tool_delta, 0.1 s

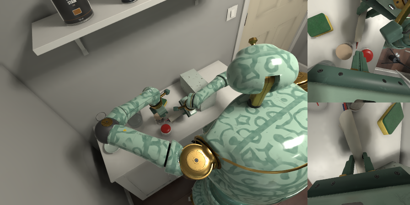R 20 891 626, -29 89 36, -42 -46 78, 26. L -95 804 554, 16 98 9, 47 1 -88, 0. Base. Camera 936, -15 77 62, 98 19 0

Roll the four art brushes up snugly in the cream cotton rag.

R500488498505496502498 L500500500500500500505 B500500500
